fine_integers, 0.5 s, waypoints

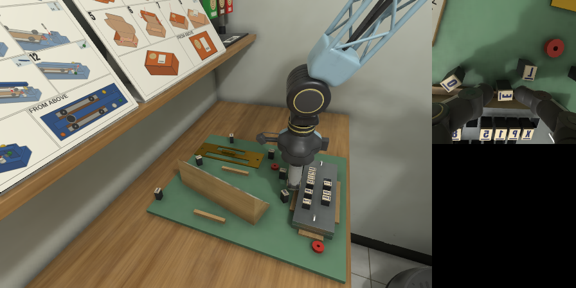R 723 69 51, 2 -15 -99, 10 -98 16, 26, tips 0 -25 176, 30 122 159, 0 23 178, -30 122 160. Camera 696 590 511, 37 -74 -56, -91 -40 -8
72270,6884,5085,29819,1519,132,2555,0,-2547,17599,3034,12241,15909,0,2338,17827,-3034,12179,15960

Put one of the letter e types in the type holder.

72263,6855,5001,29821,1521,143,1426,0,-2047,17599,3034,12512,15648,0,1673,17830,-3034,12480,15660
